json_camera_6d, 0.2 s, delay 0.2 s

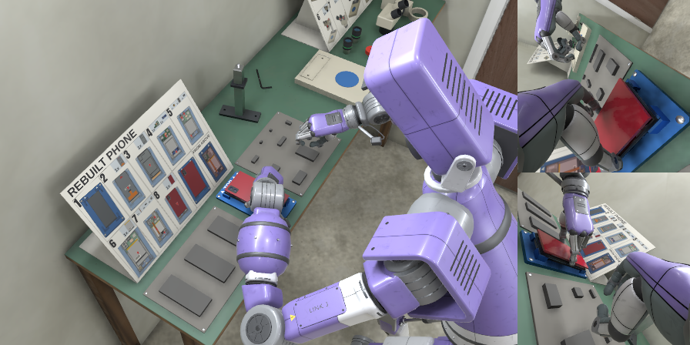R 127 -76 1435, -49 45 75, -85 -8 -52, 8, tips 18 30 106, 18 63 108, 6 44 74, -10 40 66. L -3 53 1381, -45 29 84, -53 67 -51, 49, tips 15 -4 125, 15 -91 125, 6 -44 69, -10 -41 61. Base. Camera 1159, 0 -61 -79
{"right": {"position": [0.127, -0.076, 1.435], "rotation": [0.174, 0.890, -0.422, -0.853, -0.078, -0.516], "gripper": 0.008, "thumb": [0.018, 0.030, 0.106], "index": [0.018, 0.063, 0.108], "middle": [0.006, 0.044, 0.074], "ring": [-0.010, 0.040, 0.066]}, "left": {"position": [-0.003, 0.053, 1.381], "rotation": [0.721, 0.677, 0.148, -0.529, 0.675, -0.515], "gripper": 0.049, "thumb": [0.015, -0.004, 0.125], "index": [0.015, -0.091, 0.125], "middle": [0.006, -0.044, 0.069], "ring": [-0.010, -0.041, 0.061]}, "base": [0.000, 0.000, 0.000]}

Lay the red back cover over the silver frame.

{"right": {"position": [0.127, -0.076, 1.435], "rotation": [0.174, 0.890, -0.422, -0.853, -0.078, -0.517], "gripper": 0.009, "thumb": [0.018, 0.030, 0.106], "index": [0.017, 0.063, 0.108], "middle": [0.006, 0.044, 0.074], "ring": [-0.010, 0.040, 0.066]}, "left": {"position": [-0.004, 0.056, 1.384], "rotation": [0.720, 0.678, 0.150, -0.529, 0.675, -0.514], "gripper": 0.034, "thumb": [0.014, -0.009, 0.125], "index": [0.015, -0.087, 0.126], "middle": [0.006, -0.044, 0.069], "ring": [-0.010, -0.041, 0.061]}, "base": [0.000, 0.000, 0.000]}
